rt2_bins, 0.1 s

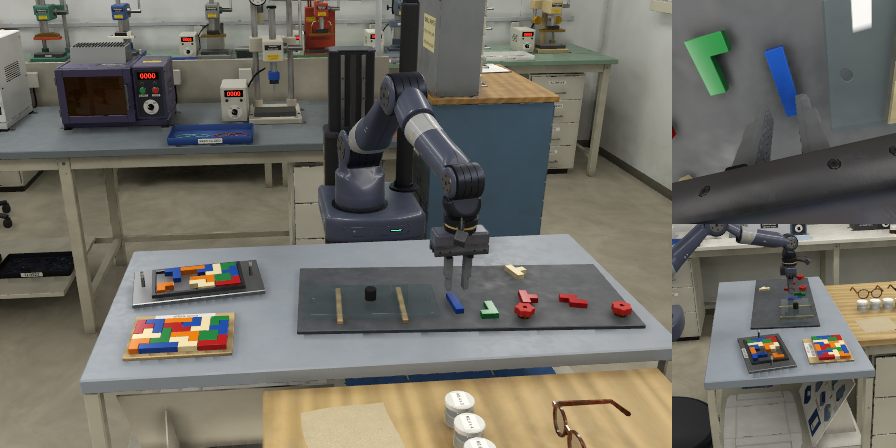R 671 120 54, 0 0 -100, 3 -100 0, 24. Base. Camera 1923 -259 716, -92 9 -38, 10 99 0

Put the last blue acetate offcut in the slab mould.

0 129 128 127 128 128 128 198 128 128 128
